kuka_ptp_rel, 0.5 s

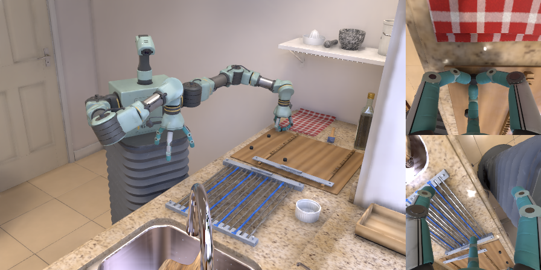R joints 99 15 -70 120 -119 131 98, 334 -18 442, 0 0 -100, -80 60 0, 142, tips 0 -82 147, 71 41 147, -71 41 147. L joints 82 117 -95 79 -113 95 -15, 97 753 264, -1 0 -100, 60 80 0, 12, tips 0 14 132, 12 -7 132, -12 -7 132. Torso joints 371. Base. Camera 1557 -613 1128, -78 47 -42, 50 86 2

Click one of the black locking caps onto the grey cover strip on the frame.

R: PTP_REL {A1 -0.12, A2 0.04, A3 -0.10, A4 0.01, A5 -0.09, A6 -0.08, A7 -0.03}
L: PTP_REL {A1 -4.57, A2 -1.61, A3 12.56, A4 7.08, A5 -4.95, A6 10.50, A7 5.18}
L: GRIP(0.0)
L: SET_thumb({thumb_x 0.0, thumb_y 1.6, thumb_z 2.6})
L: SET_index({index_x 2.1, index_y -0.8, index_z 2.9})
L: SET_middle({middle_x -1.6, middle_y -1.3, middle_z 3.4})
SET_torso({t1 0.9})
